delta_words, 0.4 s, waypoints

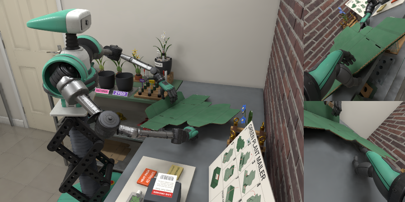R 175 814 1116, 22 92 32, 50 -39 78, 55, tips 33 78 95, 27 143 98, 3 153 102, -9 37 60, -22 37 55. L 80 748 1471, 13 97 -19, -62 23 75, 58, tips 15 -8 124, 21 -83 125, 4 -79 125, -12 -81 122, -29 -85 110. Base. Camera 1650, -2 45 89, 100 4 0

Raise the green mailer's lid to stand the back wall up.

R right 0 open 1t500500500i500502497m504500501r500500500l500500500 L right 12 down 1 near 14 tipaway 10 ccw 10 tipleft 10 open 38t500520499i500478499m500473500r500475499l501480492 B500500500
